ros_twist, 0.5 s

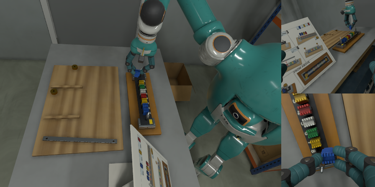R 312 -405 962, 3 -3 -100, 63 -77 4, 15, tips 0 -17 145, 12 15 146, -12 16 146. L 419 159 1069, 14 -97 -20, -96 -9 -28, 126, tips 0 75 145, 12 -74 147, -12 -74 147. Base. Camera 709 -100 1439, -52 -35 -78, -69 70 15

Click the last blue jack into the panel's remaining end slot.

right_twist: {linear: {x: -0.037, y: 0.013, z: -0.049}, angular: {x: 0.00, y: 0.01, z: 0.31}}
right_gripper: {position: 0.000}
right_thumb: {thumb_x: 0.000, thumb_y: 0.000, thumb_z: 0.000}
right_index: {index_x: 0.000, index_y: 0.000, index_z: 0.000}
right_middle: {middle_x: 0.000, middle_y: 0.000, middle_z: 0.000}
left_twist: {linear: {x: 0.000, y: 0.000, z: 0.000}, angular: {x: 0.00, y: 0.00, z: 0.00}}
left_gripper: {position: 0.126}
left_thumb: {thumb_x: 0.000, thumb_y: 0.000, thumb_z: 0.000}
left_index: {index_x: 0.000, index_y: 0.000, index_z: 0.000}
left_middle: {middle_x: 0.000, middle_y: 0.000, middle_z: 0.000}
cmd_vel: {linear: {x: 0.000, y: 0.000}, angular: {z: 0.000}}
